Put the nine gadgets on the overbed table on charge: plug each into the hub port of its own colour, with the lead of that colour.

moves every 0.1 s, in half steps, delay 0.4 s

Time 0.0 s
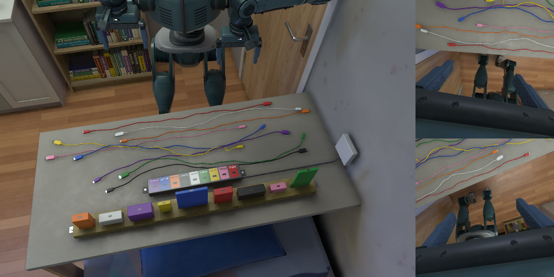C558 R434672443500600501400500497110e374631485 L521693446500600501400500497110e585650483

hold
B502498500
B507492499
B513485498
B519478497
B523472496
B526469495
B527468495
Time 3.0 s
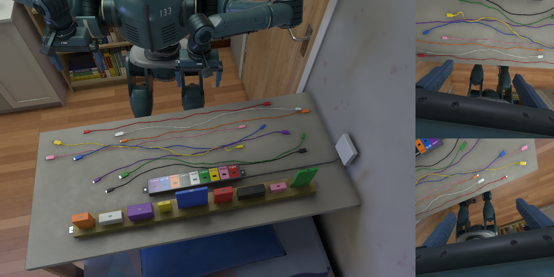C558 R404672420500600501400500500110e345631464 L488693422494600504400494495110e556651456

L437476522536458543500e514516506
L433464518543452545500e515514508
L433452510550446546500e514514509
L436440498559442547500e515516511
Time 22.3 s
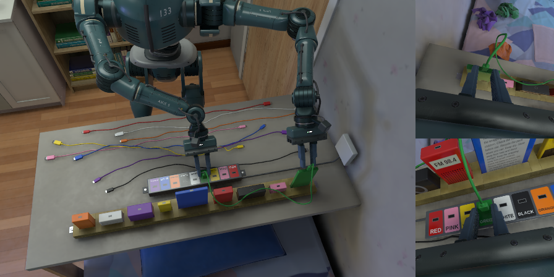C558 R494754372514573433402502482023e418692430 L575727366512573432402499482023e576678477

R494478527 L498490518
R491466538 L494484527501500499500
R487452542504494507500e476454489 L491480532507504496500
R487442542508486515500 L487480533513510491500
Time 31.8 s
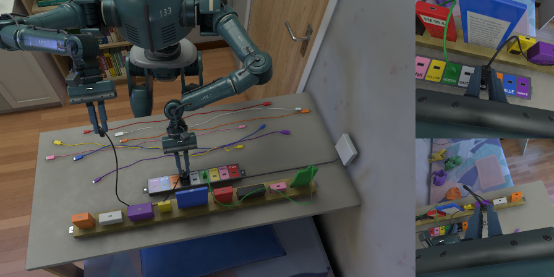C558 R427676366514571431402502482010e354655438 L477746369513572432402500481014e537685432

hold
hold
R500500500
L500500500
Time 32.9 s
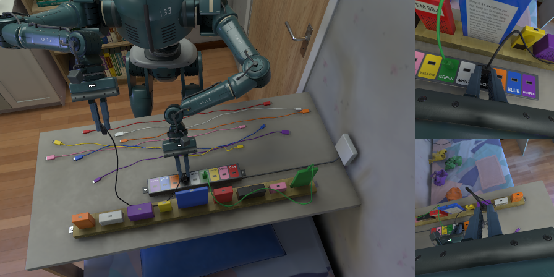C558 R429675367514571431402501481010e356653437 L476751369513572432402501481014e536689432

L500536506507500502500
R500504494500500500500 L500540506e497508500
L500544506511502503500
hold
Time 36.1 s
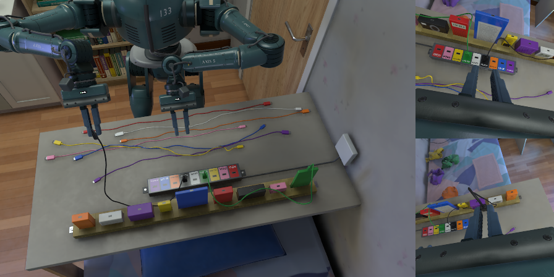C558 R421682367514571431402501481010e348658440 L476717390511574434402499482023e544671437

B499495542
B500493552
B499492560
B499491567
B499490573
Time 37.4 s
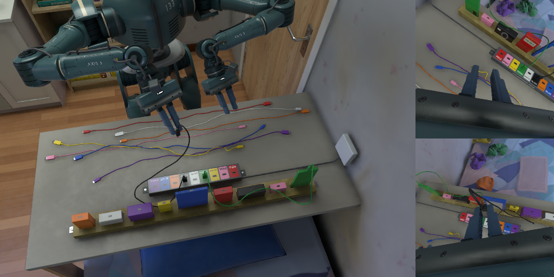C558 R479682371543571444420501440010e382658404 L519717416539574446420499441023e559671488

B500496530
B499498518
hold
hold
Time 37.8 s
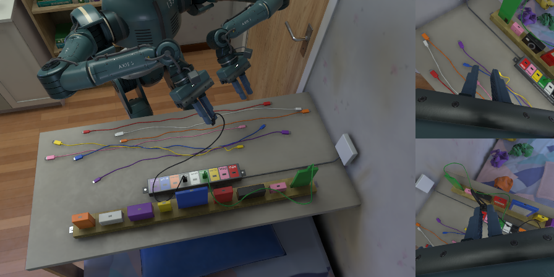C558 R502682380552571453432501426010e400658394 L532717431549574454432499427023e559671509

hold
hold
hold
hold
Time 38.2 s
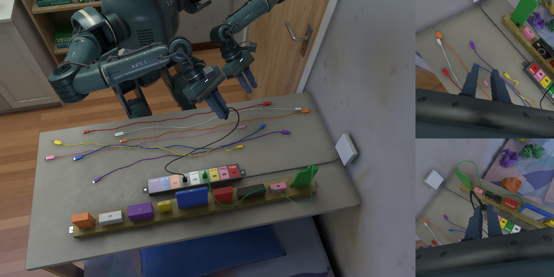C558 R509682384555571456437501422010e406658392 L536717437551574457437499423023e558671517

R507508496500506500500
R515518492500512500500
R528534483500518500500
R538550474500522500500
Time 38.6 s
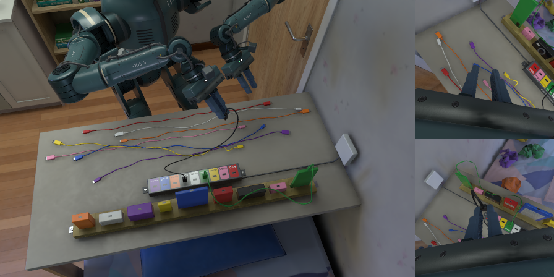C558 R509682384555571456437501422010e406658392 L536717437551574457437499423023e558671516

R547564465500522500500
R551572464500522500500
R551576461499522499500e564526514
R549578458499522499500e567532517
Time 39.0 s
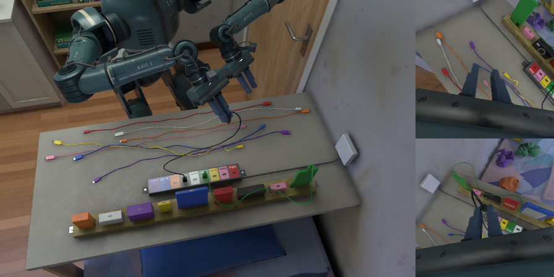C558 R512686382552571452431502428010e411659392 L536717437551574457437499423023e558671516

R545578457499522499500e564538520
R538580455500522500500
R526582452500522500500
R518584451499522499500
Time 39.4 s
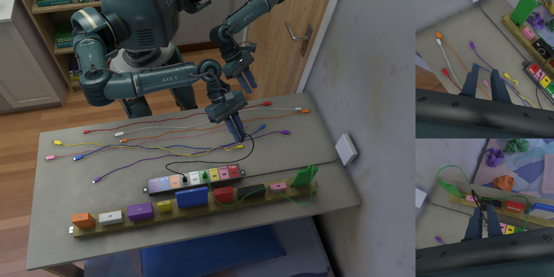C558 R523701374542571444420501441010e425664395 L536717437551574457437499423023e558671516

R510582461499522499500
R507578472500522500500
R505568485500522500500
R505554493500522500500
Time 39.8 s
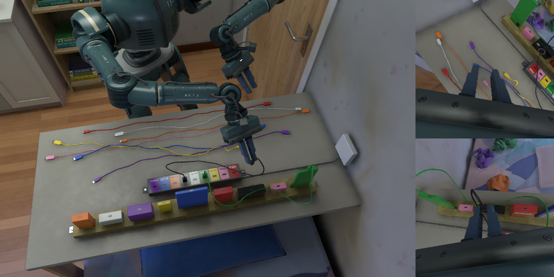C558 R531718364532572438411501455010e438674399 L536717437551574457437499423023e558671516

R503536497499518501500
R500522500500514500500
R500508500500508500500
R500502500
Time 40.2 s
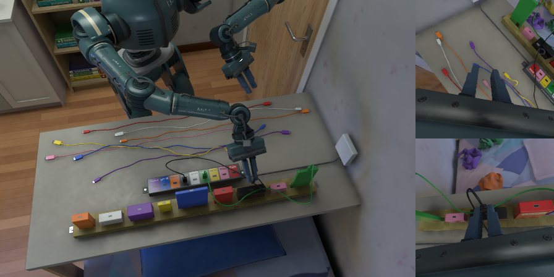C558 R533735357521572433404502471010e447685406 L536717437551574457437499423023e558671516

hold
hold
R500506500
R500512500
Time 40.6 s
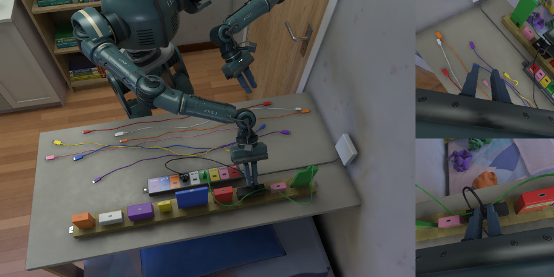C558 R533741357514571431402501481010e453689411 L536717437551574457437499423023e558671516

R500520500
R500526500
R500528500503500500500
R500528503
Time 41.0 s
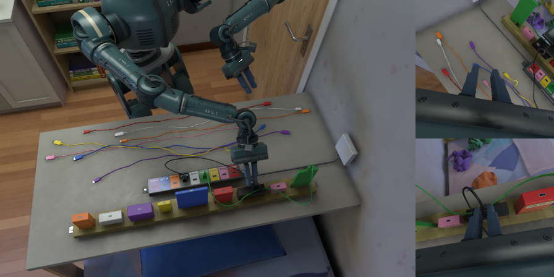C558 R533741357514571431402501481010e453689411 L536717437551574457437499423023e558671516

R500530503506500500500
R500536503
R498540504508500503500
R498544504
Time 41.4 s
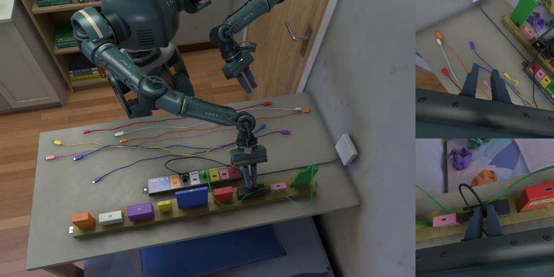C558 R533746357514572432402501481010e454692413 L536717437551574457437499423023e558671516

R498544504510498502500
hold
hold
R500524503e501500501
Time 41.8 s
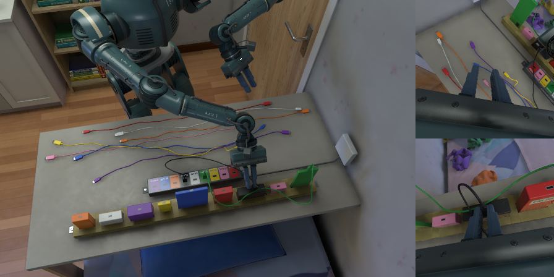C558 R533746357514571431402502482010e455693414 L535717438552574457437499423023e558671516

R500506503511500503513e503488500
R500502503
hold
R499496501
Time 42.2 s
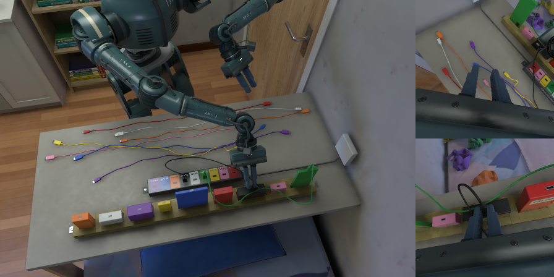C558 R533746357515571431402502481010e454693413 L535717438552574457437499423023e558672516

hold
hold
R500498503
R498492513
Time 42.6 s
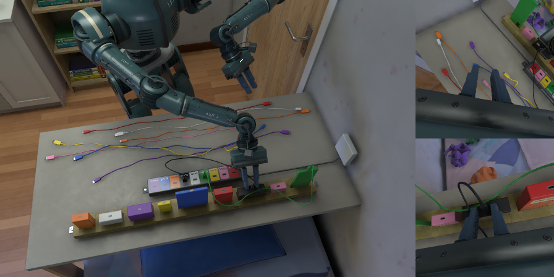C558 R533746357513574434402501481023e455691413 L536717437551574457437499423023e558671516

R495482524
R488458540
R483436556
R480422559
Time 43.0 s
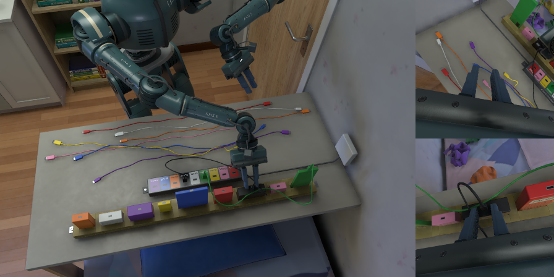C558 R533746357513574434402501481023e454691413 L536717437551574457437499423023e558671516

R480418553500500500500e471444480
R480422543e477446486
R481432533e485458492
R489452524e493472498
